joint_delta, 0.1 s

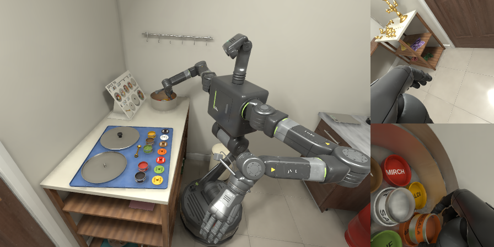R joints 87 112 -110 104 46 -87 84, 110 -695 55, -42 0 -91, -1 -100 0, 31, tips 15 15 124, 15 77 125, 6 45 63, -10 43 56, -22 42 51. L joints 83 97 -82 124 62 -65 53, 377 451 168, 0 0 -100, -94 -34 0, 96, tips 15 12 123, 21 -106 124, 4 -106 125, -13 -107 122, -28 -104 102. Torso joints 329. Base. Camera 620 681 747, -37 -75 -55, -91 41 5

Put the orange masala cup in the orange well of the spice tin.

R493488472490496525526485t501522496i502478495m500500500r500499500l500500500 B500500500
